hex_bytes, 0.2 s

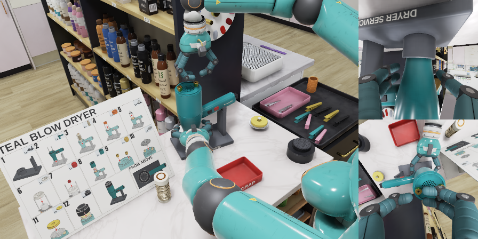R 17 463 820, -2 100 0, -96 -1 -27, 17, tips 0 -19 129, 12 15 130, -12 15 130. L -11 650 814, -9 34 94, -100 -1 -9, 74, tips 0 46 145, 12 -45 146, -12 -46 147. Base. Camera 735, -5 60 80, 100 8 0

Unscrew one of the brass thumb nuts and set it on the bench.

800800800800800800DE48007F881880082081780081D81780080080080080080068D800800800800800800800800800800800800
